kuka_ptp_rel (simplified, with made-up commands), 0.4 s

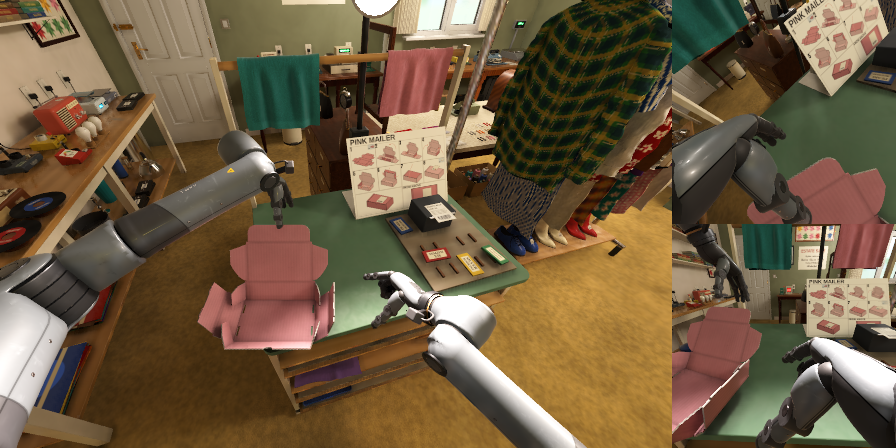R joints -21 40 -23 136 19 -41 55, 441 -131 909, 15 61 -78, 99 -9 12, 69, tips 17 -11 122, 29 105 124, 6 44 75, -13 40 66. L joints 62 43 -54 89 60 -75 52, 667 84 1010, -22 -12 -97, -97 10 21, 96, tips 17 11 122, 29 -104 124, 6 -106 124, -18 -106 121. Torso joints 695. Base. Head -6 43. Camera 132 -9 1455, 73 -7 -68, -10 -100 0

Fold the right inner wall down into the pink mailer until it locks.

R: PTP_REL {A1 -0.12, A2 0.08, A3 0.07, A4 0.02, A5 0.08, A6 0.15, A7 -0.05}
R: GRIP(42.1)
R: SET_thumb({thumb_x 0.3, thumb_y 8.2, thumb_z 0.0})
R: SET_index({index_x -0.9, index_y -16.9, index_z 0.5})
L: PTP_REL {A1 -0.96, A2 0.08, A3 -0.59, A4 -0.56, A5 -0.54, A6 1.43, A7 -0.47}
L: GRIP(75.6)
L: SET_thumb({thumb_x 0.1, thumb_y -4.7, thumb_z -0.1})
L: SET_index({index_x -0.8, index_y 7.1, index_z 0.0})
L: SET_middle({middle_x 0.0, middle_y 6.5, middle_z -0.1})
L: SET_ring({ring_x 0.4, ring_y 5.8, ring_z 0.0})
